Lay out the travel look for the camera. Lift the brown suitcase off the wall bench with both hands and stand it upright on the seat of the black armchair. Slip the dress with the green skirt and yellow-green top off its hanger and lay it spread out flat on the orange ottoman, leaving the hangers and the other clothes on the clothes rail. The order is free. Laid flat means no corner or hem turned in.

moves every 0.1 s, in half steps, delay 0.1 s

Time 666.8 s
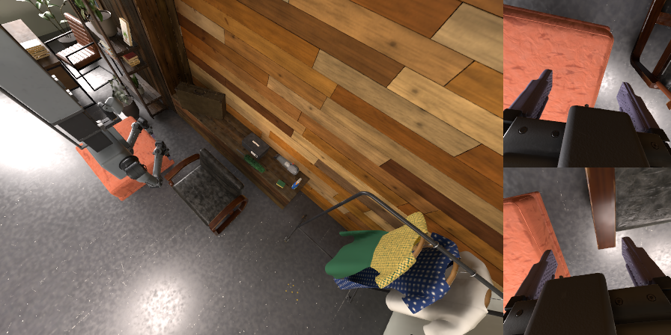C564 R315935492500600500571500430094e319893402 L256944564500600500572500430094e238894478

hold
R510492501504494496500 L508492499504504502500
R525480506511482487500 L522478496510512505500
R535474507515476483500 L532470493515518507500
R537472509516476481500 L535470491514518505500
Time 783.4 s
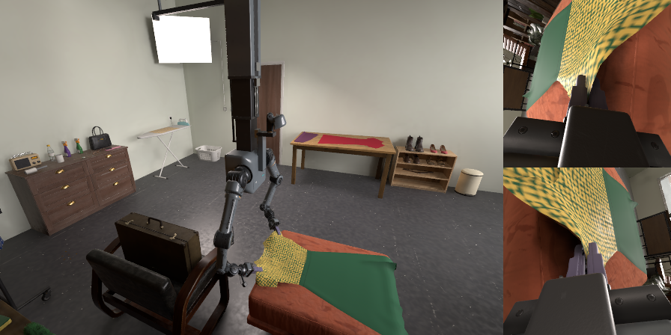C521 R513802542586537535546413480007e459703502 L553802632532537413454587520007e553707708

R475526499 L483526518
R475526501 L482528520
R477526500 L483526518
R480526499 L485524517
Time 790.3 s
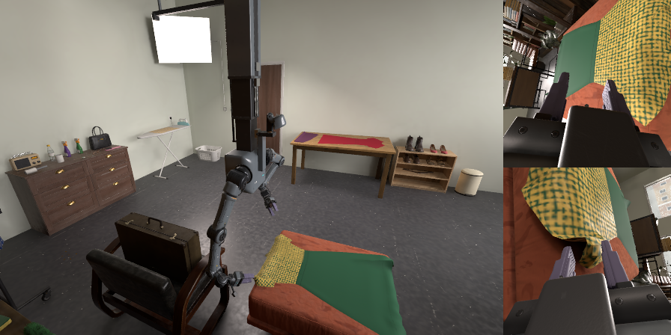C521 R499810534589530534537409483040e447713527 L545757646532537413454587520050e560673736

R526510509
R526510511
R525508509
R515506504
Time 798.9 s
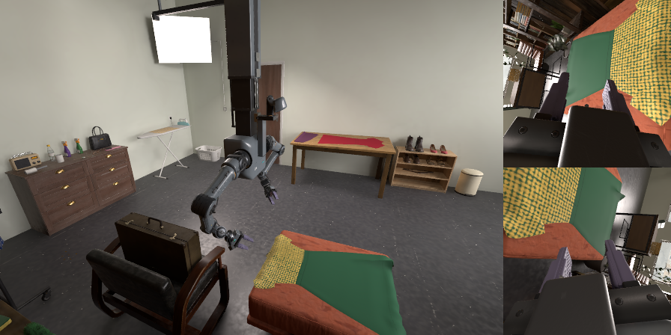C521 R495737531581557517554418519050e443637479 L545729646532537413454587520050e560647737

R500462500e500460500 L500462500e500460500
R500460500e500458500 L500460500e500460500
R500458500e500458500 L500458500e500460500
R500460500e500460500 L500460500e500460500
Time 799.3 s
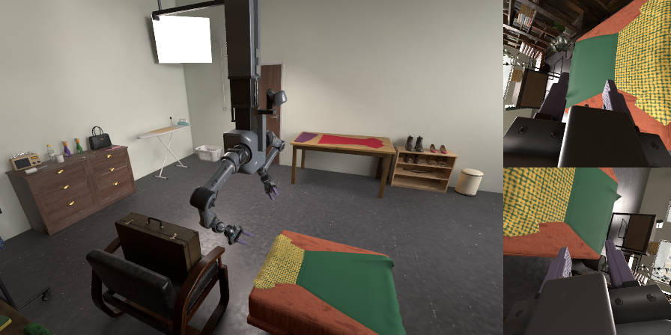C521 R495728531581557517554418519050e443628479 L545720646532537413454587520050e560638737

R500462500e500460500 L500462500e500462500
R502462501e500462500 L500462500e500462500
R500462500e500460500 L500462500e500462500
R500462500e502462501 L500462500e500462500
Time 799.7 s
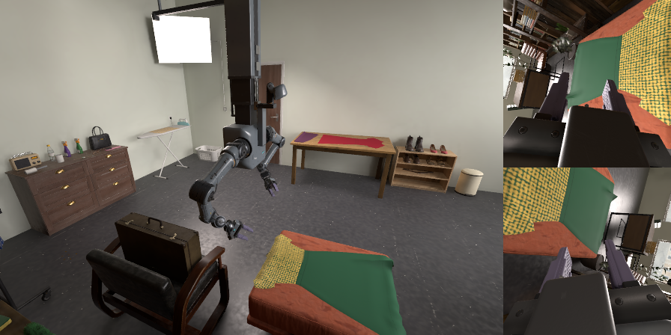C521 R496719531581557517554418519050e443619479 L545711646532537413454587520050e560629737

R500462500e502462501 L500462500e500462500
R500466500e502464501 L500466500e501464498
R500474500e501470502 L500474500e499472496
R500484500e501482502 L500484500e499482498
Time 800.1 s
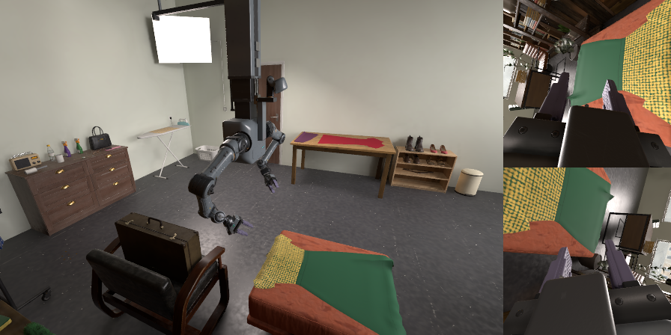C521 R496711531581556517554418519050e444611479 L545703646532537413454587520050e560621737

hold
hold
hold
hold
hold
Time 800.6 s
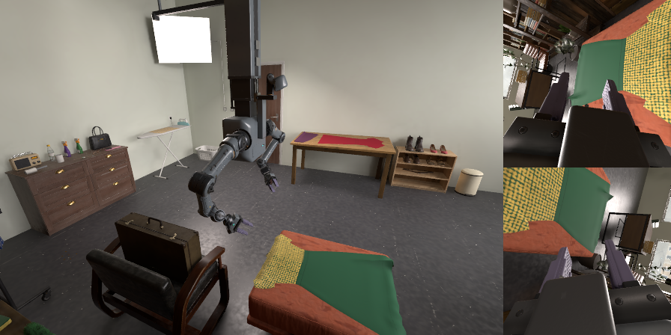C521 R495710531581557517554418519050e444609480 L545702646532537413454587520050e560618736

B502500500
B507500500
B514500500
B522501501
B529501501
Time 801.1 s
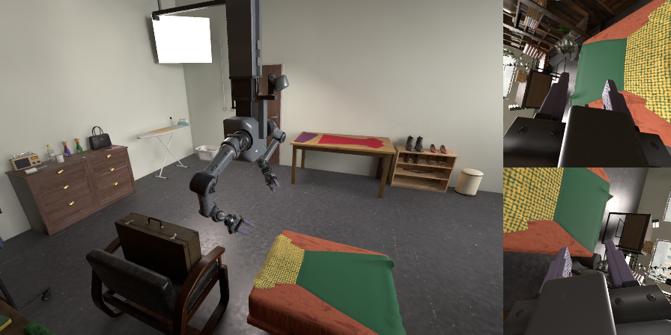C521 R498710530581557517554418519050e447609478 L548702645532537413454586520050e563618735

B535501501
B541501500
B546501501
B551502501
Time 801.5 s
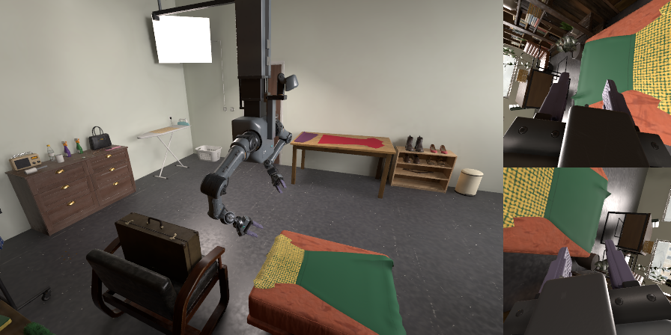C521 R512710525581557517554418519050e461609473 L562702639532537413454587520050e576618730

B556502501
B560502501
B564502501
B566502501
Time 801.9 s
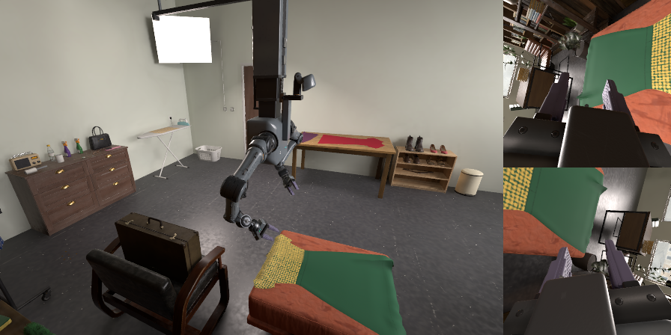C521 R536710516581556517554418519050e484609464 L585702630533537413454587520050e599618721

B568502502
B570502502
B570502501
B571502501
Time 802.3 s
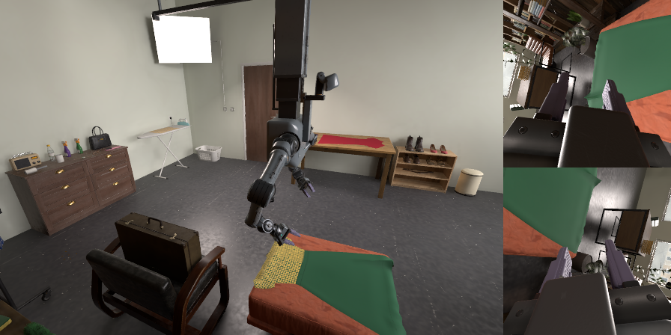C521 R564710504581556517553418519050e513609452 L613702620533537413454587520050e627618710

B570502502
B568502502
B565502501
B563502501
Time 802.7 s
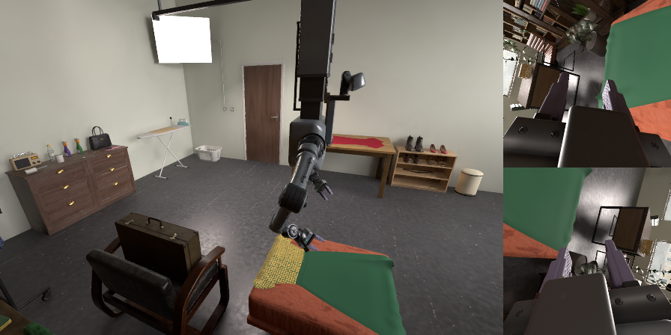C521 R594710493581556518553418520050e543609441 L642702608533537413454587519050e655618699

B560501501
B556501501
B551502501
B545502501
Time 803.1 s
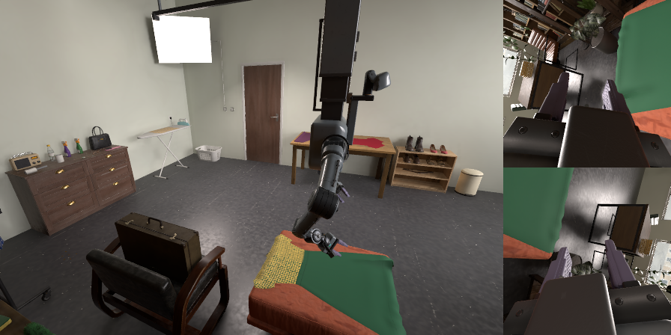C521 R620710483581556518553418520050e569609431 L667702599534537413454587519050e680618689

B540501501
B534501501
B527501500
B521500500
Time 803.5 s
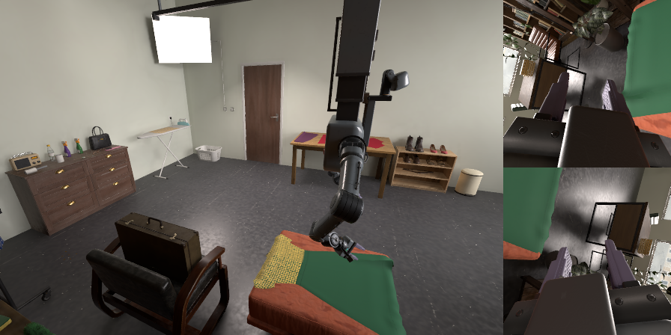C521 R637710477581556518553418520050e586608424 L684702592534537414454587519050e697618683

B514500500
B507500500
hold
hold
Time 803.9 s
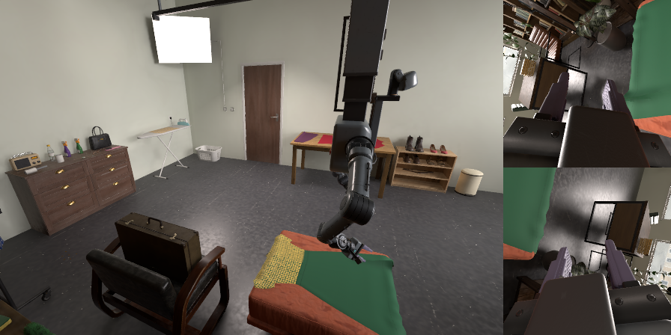C521 R643710474581556518553418520050e592608422 L691702590534537414454587519050e703618681

hold
hold
hold
hold
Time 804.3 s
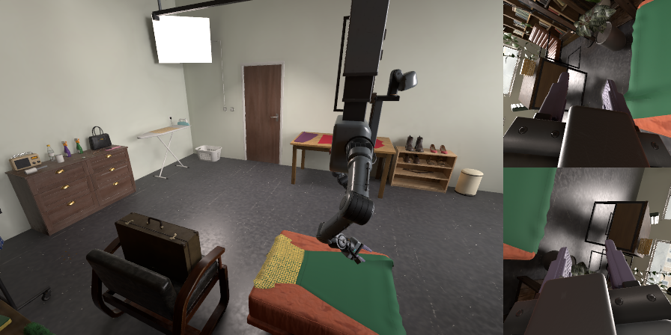C521 R643710474580557518553418520050e592608422 L690702590534537414454587519050e703618681

hold
R500508500e500508500 L500508500e500508500
R500518500e500518500 L500518500e500518500
R500530500e500530500 L500530500e500530500
R500540500e500540500 L500540500e500540500
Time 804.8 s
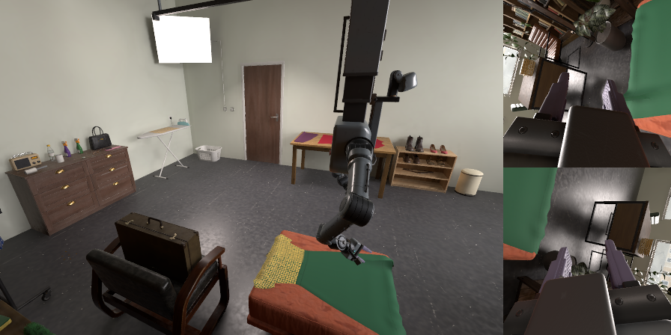C521 R643712474580557518553418520050e592611422 L690704590534537414454587519050e703620681

R500548500e501548502 L500548500e499548498
R500550500e501548502 L500550500e499548496
R500544500e499544502 L500544500e499542498
R500538500e500536500 L500538500e499536502
